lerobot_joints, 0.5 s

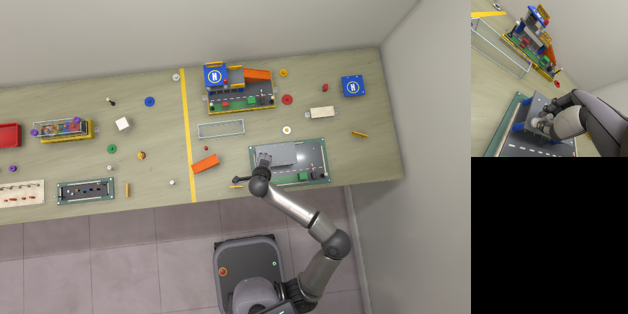R joints 139 27 52 94 93 72 -99, 560 -100 118, 1 -4 -100, 91 -40 3, 4, tips 13 29 104, 20 44 105, 5 46 105, -8 36 47. Torso joints 550. Base. Camera 405 18 1319, 16 -2 -99, -15 -99 0
{"j1.pos": 138.7, "j2.pos": 27.2, "j3.pos": 52.3, "j4.pos": 94.1, "j5.pos": 92.6, "j6.pos": 72.5, "j7.pos": -98.7, "grip.pos": 5, "thumb_x.pos": 13.0, "thumb_y.pos": 28.7, "thumb_z.pos": 103.7, "index_x.pos": 20.3, "index_y.pos": 44.0, "index_z.pos": 105.3, "middle_x.pos": 5.0, "middle_y.pos": 46.1, "middle_z.pos": 104.8, "ring_x.pos": -8.2, "ring_y.pos": 35.8, "ring_z.pos": 46.9, "t1.pos": 550.0, "forward.pos": 0.0, "left.pos": 0.0, "turn_left.pos": 0.0}

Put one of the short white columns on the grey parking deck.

{"j1.pos": 138.1, "j2.pos": 26.8, "j3.pos": 51.8, "j4.pos": 94.5, "j5.pos": 92.0, "j6.pos": 72.1, "j7.pos": -98.0, "grip.pos": 0, "thumb_x.pos": 13.9, "thumb_y.pos": 37.7, "thumb_z.pos": 100.8, "index_x.pos": 18.6, "index_y.pos": 39.5, "index_z.pos": 103.4, "middle_x.pos": 4.8, "middle_y.pos": 41.2, "middle_z.pos": 102.3, "ring_x.pos": -8.2, "ring_y.pos": 35.9, "ring_z.pos": 46.8, "t1.pos": 550.0, "forward.pos": 0.0, "left.pos": -0.1, "turn_left.pos": 0.0}
